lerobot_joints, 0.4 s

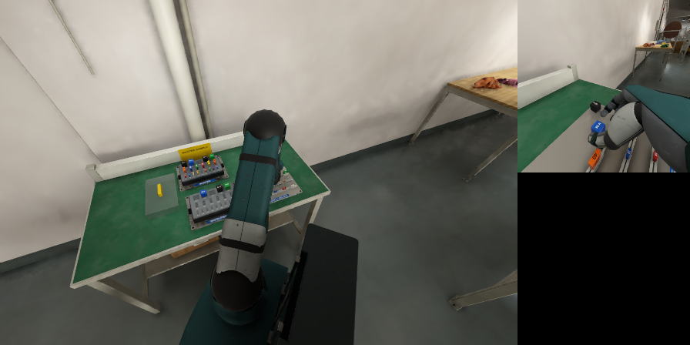R joints 81 46 114 -35 56, 192 -599 899, 56 -37 -74, -53 -85 2, 23, tips 15 20 125, 15 73 125, 6 44 74. Torso joints 666. Base. Head -68 46. Camera -30 98 1618, 26 -64 -72, -93 -38 0
{"j1.pos": 81.0, "j2.pos": 45.6, "j3.pos": 114.3, "j4.pos": -34.8, "j5.pos": 55.5, "grip.pos": 24, "thumb_x.pos": 15.3, "thumb_y.pos": 20.5, "thumb_z.pos": 124.7, "index_x.pos": 15.4, "index_y.pos": 73.0, "index_z.pos": 125.2, "middle_x.pos": 6.2, "middle_y.pos": 43.9, "middle_z.pos": 74.1, "t1.pos": 665.5, "forward.pos": 0.0, "left.pos": 0.0, "turn_left.pos": 0.0, "pan.pos": -67.9, "tilt.pos": 46.1}

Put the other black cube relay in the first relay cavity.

{"j1.pos": 83.2, "j2.pos": 51.6, "j3.pos": 110.3, "j4.pos": -38.2, "j5.pos": 59.8, "grip.pos": 24, "thumb_x.pos": 14.8, "thumb_y.pos": 21.0, "thumb_z.pos": 123.9, "index_x.pos": 15.3, "index_y.pos": 72.9, "index_z.pos": 125.2, "middle_x.pos": 6.2, "middle_y.pos": 43.9, "middle_z.pos": 74.2, "t1.pos": 665.6, "forward.pos": 0.2, "left.pos": 0.0, "turn_left.pos": 0.0, "pan.pos": -67.7, "tilt.pos": 46.0}
